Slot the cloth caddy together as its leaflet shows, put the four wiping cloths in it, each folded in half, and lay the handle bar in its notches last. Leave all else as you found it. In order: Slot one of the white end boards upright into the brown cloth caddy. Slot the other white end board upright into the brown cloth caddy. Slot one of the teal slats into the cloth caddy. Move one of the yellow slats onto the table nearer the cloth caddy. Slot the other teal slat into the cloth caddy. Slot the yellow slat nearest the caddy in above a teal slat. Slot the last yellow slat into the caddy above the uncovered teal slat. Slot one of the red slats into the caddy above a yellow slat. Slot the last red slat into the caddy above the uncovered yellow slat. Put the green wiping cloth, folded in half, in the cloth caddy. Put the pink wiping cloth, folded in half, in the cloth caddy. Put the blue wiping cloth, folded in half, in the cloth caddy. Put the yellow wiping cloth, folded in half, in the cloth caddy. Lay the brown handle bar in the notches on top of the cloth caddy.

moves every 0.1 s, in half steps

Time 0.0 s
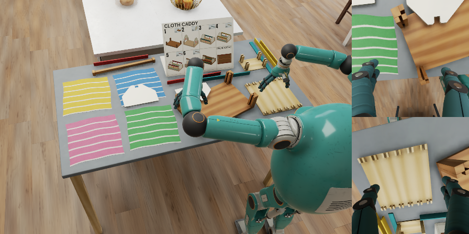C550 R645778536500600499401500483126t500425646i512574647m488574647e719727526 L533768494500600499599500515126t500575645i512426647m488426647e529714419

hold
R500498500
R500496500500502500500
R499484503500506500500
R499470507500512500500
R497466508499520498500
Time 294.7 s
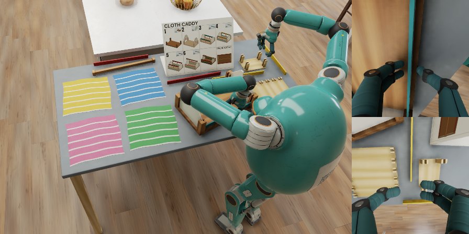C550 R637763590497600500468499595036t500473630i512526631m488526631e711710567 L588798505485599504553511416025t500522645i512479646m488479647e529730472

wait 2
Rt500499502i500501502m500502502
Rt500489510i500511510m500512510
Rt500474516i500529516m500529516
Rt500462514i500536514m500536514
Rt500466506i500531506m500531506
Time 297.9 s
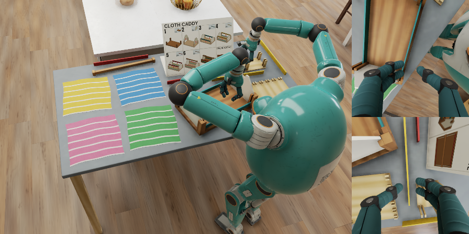C550 R611774585495600506474493596024t500477645i512519646m488518646e690717572 L575753492500600500573500432025t500522645i512479646m488479647e515708448

R488514497t500499500i500501500m500501500 L436494458498482501500
R493516499t500498501i500504501m500504501 L436494458500482500500
R496516500502500499500 L435494456500482500500
R497516499 L435492456498482501500
R497516499e498500501 L433492457499482503500
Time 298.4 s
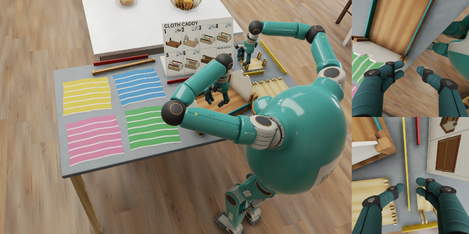C550 R609777585495600507474492596024t500478645i512520646m488519646e687720573 L559752481501600500583500444025t500522645i512479646m488479647e510706424

R498516501 L433492457501482502500
R498514501 L435494456500482500500
R497514499 L436492458500482500500
R496516500 L434492459498482501500
R496516500 L433494457498482501500
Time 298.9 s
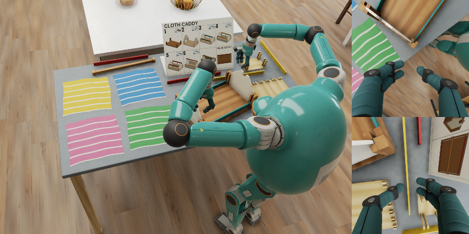C550 R608782585495600507474492596025t500478645i512520647m488520646e686721573 L539749468500600500592500461025t500522645i512479646m488479647e513704399

R496518500 L433494457500482500500
R497516499 L435492456501482502500
R497516499 L435492456501482502500
R498516501 L435494456500482500500
R498516501 L435494456498482501500
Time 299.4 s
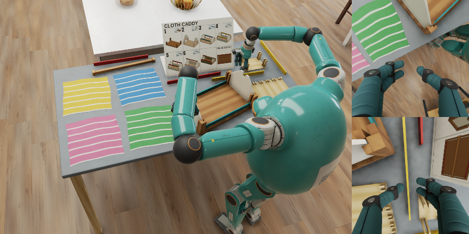C550 R607786585495600507474492596025t500478645i512520647m488520646e685723573 L523748457500600500597500476025t500522645i512479646m488479647e521699381

R496512500 L439494461498482501500
R496510500 L451494467500486500500
R498508501 L464496476501490502500
L482498488
L494498496
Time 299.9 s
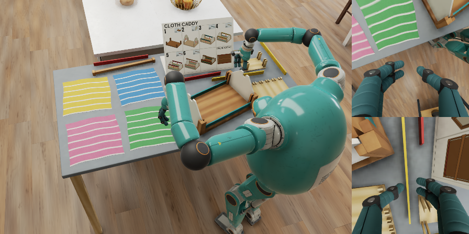C550 R607789585495600507474492596025t500478645i512520647m488520646e685725573 L510746448500600500599500488025t500522645i512479646m488479647e526696375

hold
hold
hold
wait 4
L497500503
L495500504
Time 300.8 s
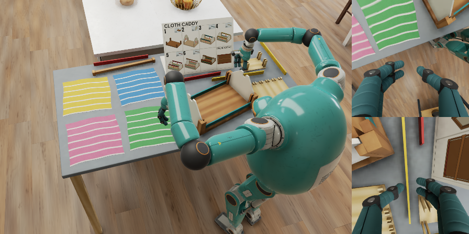C550 R607789585495600507474492596025t500478645i512520647m488520646e685725573 L509746448500600500599500488025t500522645i512479646m488479647e526696375

hold
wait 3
R500502500
R502504499
R502508499
R502510499499500498500
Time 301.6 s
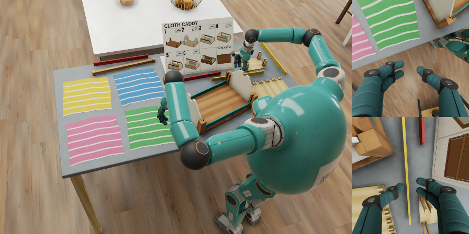C550 R607790585495600507474492596025t500478645i512520647m488520646e685725573 L509746448500600500599500488025t500522645i512479646m488479647e526696376

R501512497
R503512497499502498500
R504512498499502498500
R504512498499500498500
R502512499501500497500
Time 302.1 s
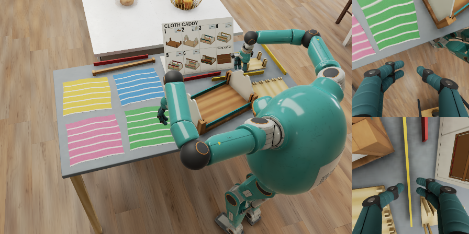C550 R608793584496600506474493596025t500478645i512520647m488520646e685726573 L509746448500600500599500488025t500522645i512479646m488479647e526696376

R502510499501500497500
R502510499499500498500
R504510498499500498500
R502510499
R502510499
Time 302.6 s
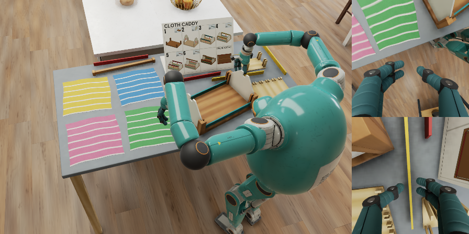C550 R608796584498600506474494596025t500478645i512520647m488520646e684728573 L509746448500600500599500488025t500522645i512479646m488479647e526696376

R502512499
R500512500499500498500
R500512500
R500512500
R500512500
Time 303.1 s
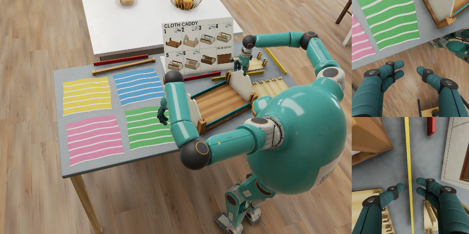C550 R609799584499600506474494596025t500478645i512520647m488520646e683729573 L509746448500600500599500488025t500522645i512479646m488479647e526696376

R500510500
R500510500
R500510500
R500506500
R500502500
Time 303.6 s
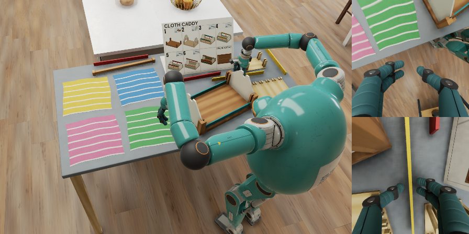C550 R609802584499600506474494596025t500478645i512520647m488520646e683731572 L509746448500600500599500488025t500522645i512479646m488479647e526696376

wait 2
Rt500504500i500495500m500495500
hold
Rt500504500i500495500m500495500
Rt500504500i500495500m500495500
Rt500504500i500495500m500495500
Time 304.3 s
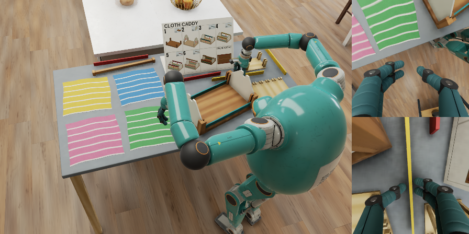C550 R609802584499600506474494596016t500483645i512516647m488515647e683731572 L509746448500600500599500488025t500522645i512479646m488479647e526696376

Rt500504500i500495500m500495500
Rt500504501i500495500m500495500
Rt500504501i500495500m500495500
Rt500504500i500495500m500495500
Rt500501499i500499499m500499499
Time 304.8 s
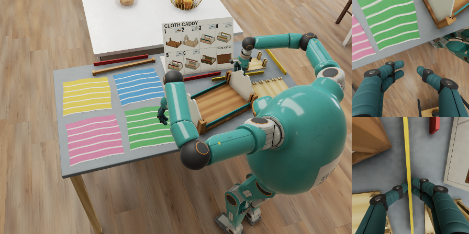C550 R609802584499600506474494596003t500488646i512509647m488508647e683731572 L509746448500600500599500488025t500522645i512479646m488479647e526696376

Rt500510495i500493496m500493496
Rt500518490i500487493m500487493
Rt500523488i500483492m500483492
hold
Rt500521489m500483492
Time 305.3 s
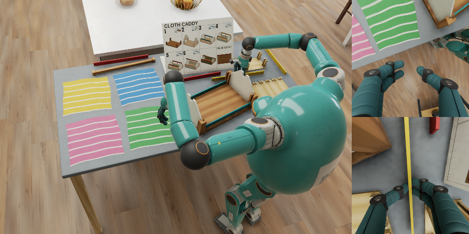C550 R609802584499600506474494596000t500490644i512508646m488507646e683731572 L509746448500600500599500488025t500522645i512479646m488479647e526696376

Ri500483492
Rt500520489
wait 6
R500496500
R500484500
R499472503
R499464503
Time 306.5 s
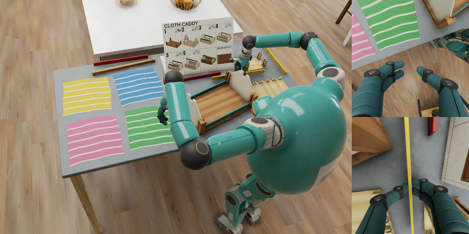C550 R609799584499600506474494596000t500490644i512508646m488507646e683729573 L509746448500600500599500488025t500522645i512479646m488479647e526696376

R499458503e503474501
R499456503e500472500
R497454503
R496448502
R496442502
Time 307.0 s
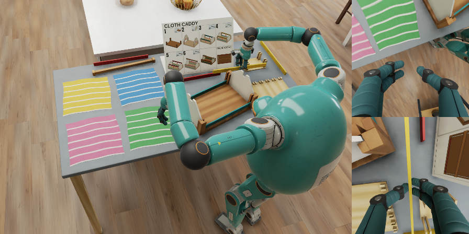C550 R608788584499600506474494596000t500490644i512508646m488507646e683723573 L509746448500600500599500488025t500522645i512479646m488479647e526696376

R493436499
R489434496
R483440492
R477450488500498500500
R464468476500492500500
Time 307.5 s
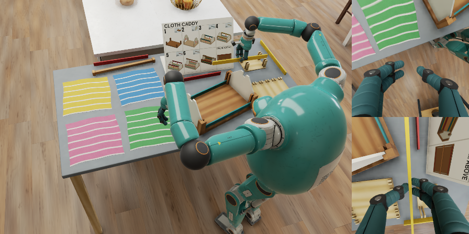C550 R604770583499600506473494596000t500490644i512508646m488507646e680716572 L509746448500600500599500488025t500522645i512479646m488479647e526696376

R452484469500490500500
R447496462500488500500e450494495
R443498459501486502500e449494494
R441500458501486502500e446498491
R441500458500488500500
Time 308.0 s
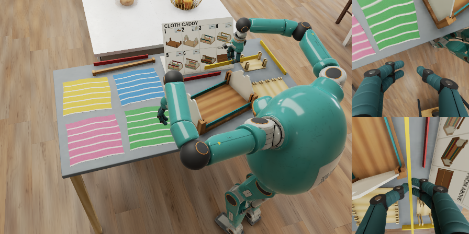C550 R590768572498600506462494592000t500490644i512508646m488507646e666715571 L509746448500600500599500488025t500522645i512479646m488479647e526696376

R443500459500488500500
R443500459501488502500
R441500460501486502500
R441500460500486500500
R443500459500488500500
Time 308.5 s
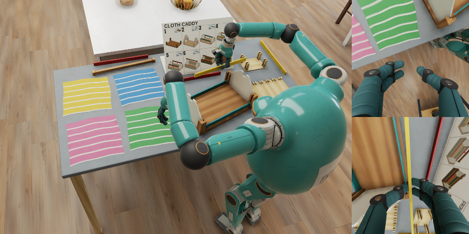C550 R575768562497600506452494588000t500490644i512508646m488507646e650715566 L509746448500600500599500488025t500522645i512479646m488479647e526696376

R446502460501488502500
R452504464501490502500
R459506470501494502500
R469510474500496500500
R478514479500498500500
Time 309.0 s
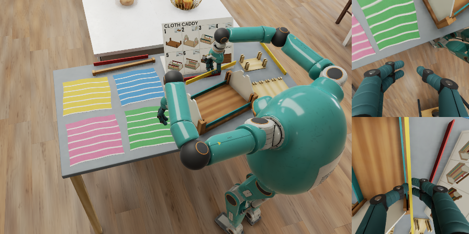C550 R562769551496600506445493583000t500490644i512508646m488507646e638716560 L509746448500600500599500488025t500522645i512479646m488479647e526696376

R481514482e482500488
R481514482
R481514480
R481516480
R484514483
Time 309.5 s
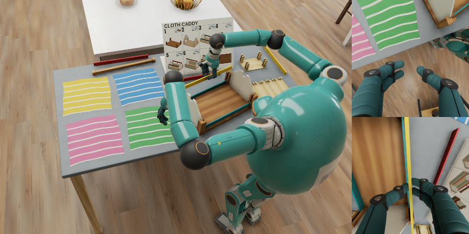C550 R557773545496600506444493583000t500490644i512508646m488507646e633718556 L509746448500600500599500488025t500522645i512479646m488479647e526696376

R488510488
R492506492
R497502497
hold
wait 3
R500500500t500519490i500483491m500482491
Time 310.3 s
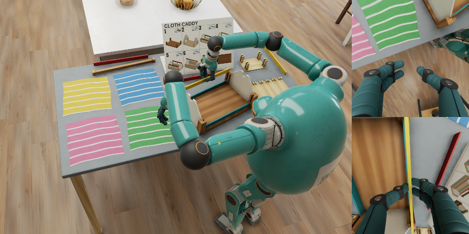C550 R555775543496600506445493583000t500490644i512508646m488507646e631719555 L509746448500600500599500488025t500522645i512479646m488479647e526696376

R500502500
R499506498
R501508497
R503510497501500497500
R504508498
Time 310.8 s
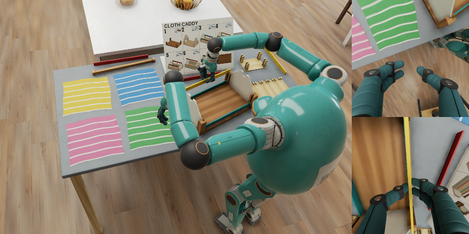C550 R555777543497600506444493583000t500490645i512507646m488507646e631719554 L509746448500600500599500488025t500522645i512479646m488479647e526696376

R502506499
hold
R500502500
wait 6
R500502500
R500504500
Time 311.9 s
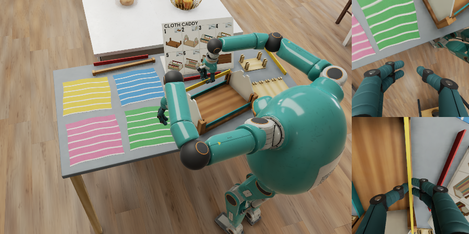C550 R555778543497600506444493583000t500490645i512507646m488507646e631720554 L509746448500600500599500488025t500522645i512479646m488479647e526696376

R500504500
R500504500
R500506500
R500506500
R500504500
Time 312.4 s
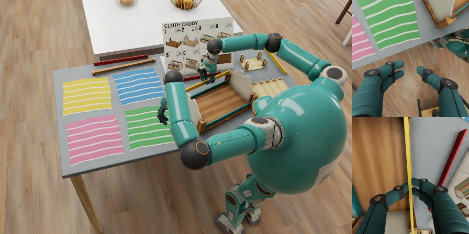C550 R555779543497600506444493583000t500490644i512507646m488507646e631721554 L509746448500600500599500488025t500522645i512479646m488479647e526696376

R500506500
R500508500
hold
R499506498
L500500500
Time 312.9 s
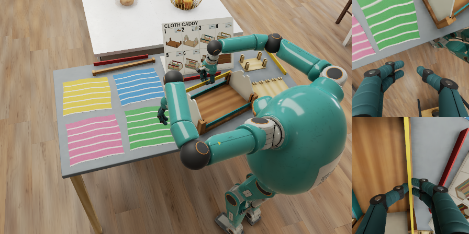C550 R555780543497600506445493583000t500490644i512507646m488507646e631721554 L509746448500600500599500488025t500522645i512479646m488479647e526696376

hold
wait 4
R500502500501498497500
hold
R500504500
R500504500502500499500
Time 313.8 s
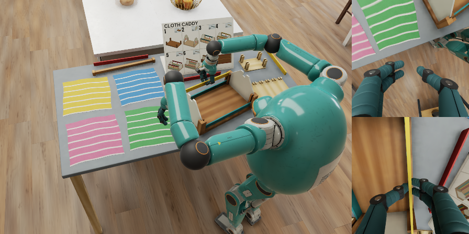C550 R555781543498600506444494582000t500490644i512507646m488507646e631722554 L509746448500600500599500488025t500522645i512479646m488479647e526696376

R500504500
R500504500501500497500
R501506502503500497500
R501506502503500497500
hold
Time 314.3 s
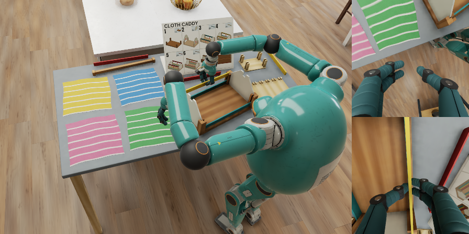C550 R555781543499600508444493582000t500490644i512507645m488507646e630722553 L509746448500600500599500488025t500522645i512479646m488479647e526696376

R501504502501500497500
hold
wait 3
R503502501
hold
R501504502i500483492m500481490
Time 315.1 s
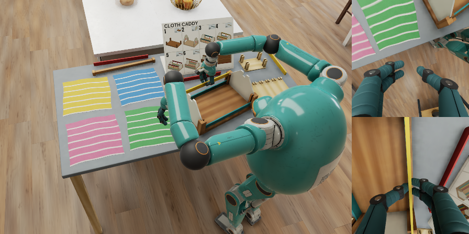C550 R555782543500600508444493582000t500490644i512507645m488507646e629722553 L509746448500600500599500488025t500522645i512479646m488479647e526696376

R500506500
R500510500501500497500
R500512500
R500512500
R500512500
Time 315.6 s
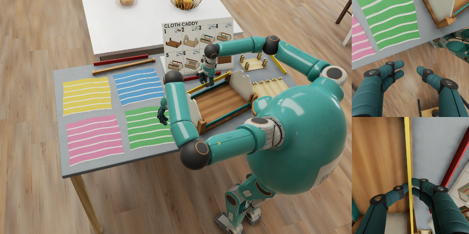C550 R555784543502600509444494582000t500490644i512507646m488507646e629723552 L509746448500600500599500488025t500522645i512479646m488479647e526696376

R502514499
R502514499
R500514500
R500516500
R502516499
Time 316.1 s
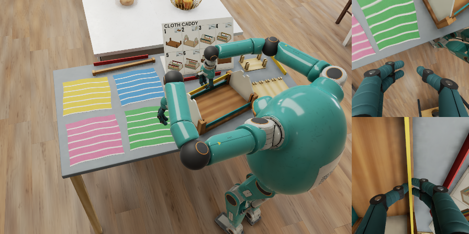C550 R555787543502600509444494582000t500490644i512507646m488507646e628725552 L509746448500600500599500488025t500522645i512479646m488479647e526696376

R502514499
R502514499
R502514499
R502514499
R500514500
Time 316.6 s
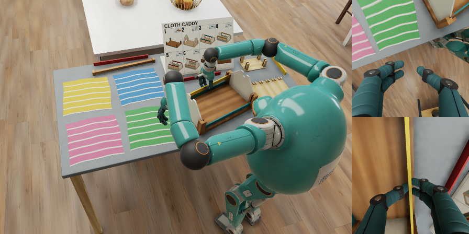C550 R555790543501600509444493582000t500490644i512507646m488507646e629726552 L509746448500600500599500488025t500522645i512479646m488479647e526696376

R500512500
R502510499
hold
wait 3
R502508499
R502510499
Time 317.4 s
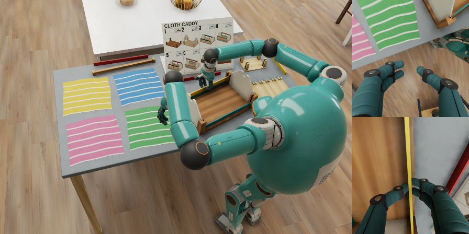C550 R555791543501600509444493582000t500490644i512507646m488507646e629727552 L509746448500600500599500488025t500522645i512479646m488479647e526696376

R502510499
R502510499
hold
R502512499
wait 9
R500500500t500510496i500491497m500490496
Rt500501500i500499500m500499500
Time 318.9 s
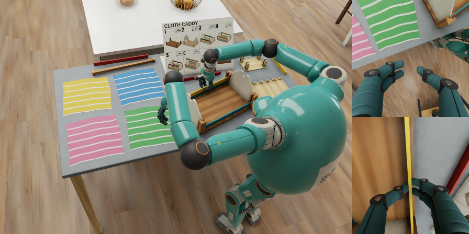C550 R555791543501600509444494582000t500490645i512508646m488507646e629727552 L509746448500600500599500488025t500522645i512479646m488479647e526696376

R502502499t500499500i500501500m500501500
Rt500498500i500503500m500503500
Rt500497499i500503499m500503499
R500502500t500492500i500509500m500509500
Rt500491500i500510500m500510500
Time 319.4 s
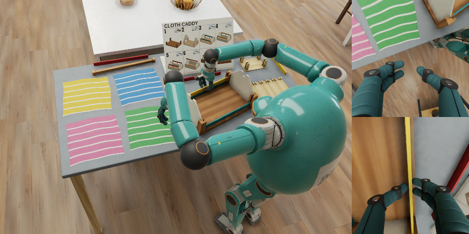C550 R556791543502600509444494582007t500487645i512511646m488511646e629727552 L509746448500600500599500488025t500522645i512479646m488479647e526696376

Ri500508501
hold
Rm500502500
Ri500501500
Rt500499501
hold
R500500500
R500496500
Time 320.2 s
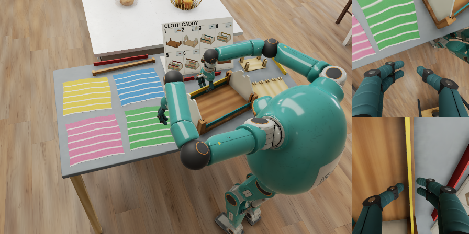C550 R556791543502600509444494582026t500478646i512521647m488521646e629727552 L509746448500600500599500488025t500522645i512479646m488479647e526696376

R500486500
R498476501
R498466501
R500460500
R504456505498498501500
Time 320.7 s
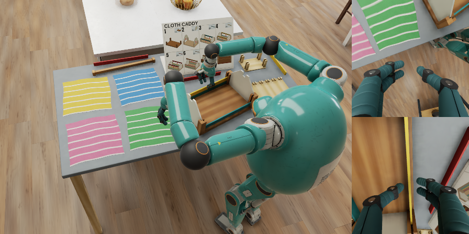C550 R555783543501600509443494582026t500478646i512521647m488521646e629723552 L509746448500600500599500488025t500522645i512479646m488479647e526696376

R512452512496496502500
R524446525494492501500
R534444533491488500500
R545446539490484498500
R552452545490482498500
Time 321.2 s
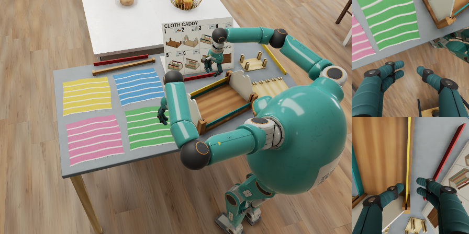C550 R564768552501600502435499576026t500478646i512521647m488521646e637717559 L509746448500600500599500488025t500522645i512479646m488479647e526696376

R564468553493480499500e563484536
R577486556496476500500e576490539
R586498559497474499500
R589504560497472499500
R592506561499472498500
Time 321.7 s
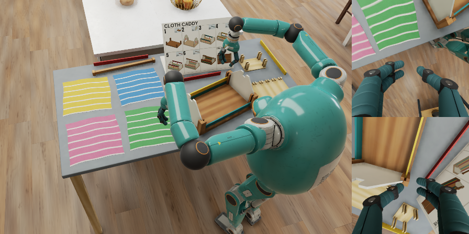C550 R584765566501600499420502560026t500478646i512521647m488521646e658716569 L509746448500600500599500488025t500522645i512479646m488479647e526696376

R592506561500472500500
R590508561500472500500
R590508561500472500500e584496507
R590506561499472498500
R592506562499474498500
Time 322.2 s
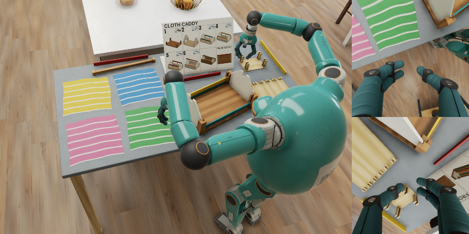C550 R611767586501600498406501535026t500478646i512521647m488521646e682716572 L509746448500600500599500488025t500522645i512479646m488479647e526696376

R590506561500474500500
R590506561500472500500
R590506561500472500500
R590506561502472499500
R587508560502472499500
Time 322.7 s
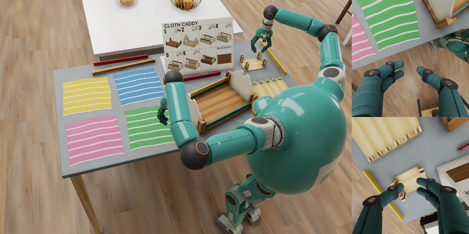C550 R635769603501600499400501509026t500478646i512521647m488521646e701716570 L509746448500600500599500488025t500522645i512479646m488479647e526696376

R582510558500474500500e543492488
R575516557499476503500
R565520555500478504500
R559524551502480504500
R556528548502480504500
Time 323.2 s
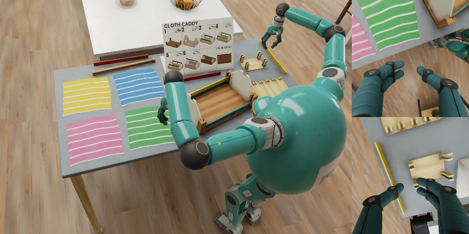C550 R654774618498600498401498488026t500478646i512521647m488521646e710717568 L509746448500600500599500488025t500522645i512479646m488479647e526696376

R556528548500480504500
R554526549500480504500
R551528548502482504500
R547530543501484502500
R532530530501488502500
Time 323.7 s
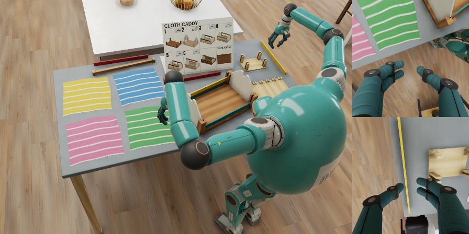C550 R668782631494600496404493472026t500478646i512521647m488521646e710721568 L509746448500600500599500488025t500522645i512479646m488479647e526696376

R519532518501492502500
R508532508
R503532501
R502530499
R500524500
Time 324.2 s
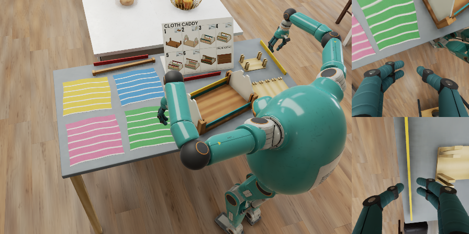C550 R669791632494600496405493469026t500478646i512521647m488521646e709725568 L509746448500600500599500488025t500522645i512479646m488479647e526696376

R500514500
R500506500
hold
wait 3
R500502500
R499504498
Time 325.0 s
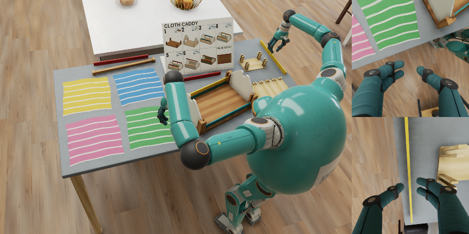C550 R669792632494600496405493469026t500478646i512521647m488521646e709726569 L509746448500600500599500488025t500522645i512479646m488479647e526696376

R501508497
R501510497
R501510497
R501510497
R501512497
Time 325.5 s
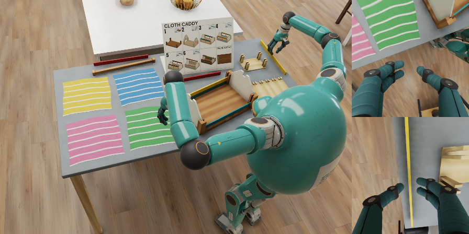C550 R670795631494600496405493469026t500478646i512521647m488521646e710727568 L509746448500600500599500488025t500522645i512479646m488479647e526696376

R501512497
R501512497e497498499
R501510497
R500508500
R501514497498500501500
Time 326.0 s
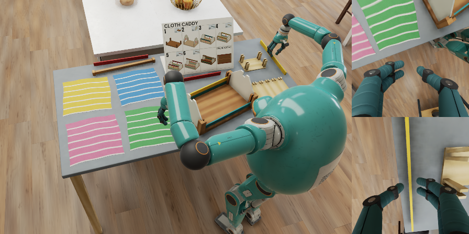C550 R670798631494600496405493469026t500478646i512521647m488521646e710727568 L509746448500600500599500488025t500522645i512479646m488479647e526696376

R500512500
R500510500
R500510500
R500512500
R500512500
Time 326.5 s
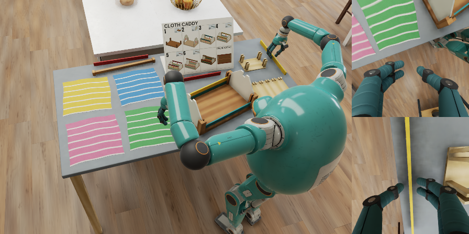C550 R670801631493600496405492469026t500478646i512521647m488521646e709729568 L509746448500600500599500488025t500522645i512479646m488479647e526696376

R500510500
hold
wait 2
Rt500506500i500495500m500496500
hold
Rt500506500i500495500m500496500
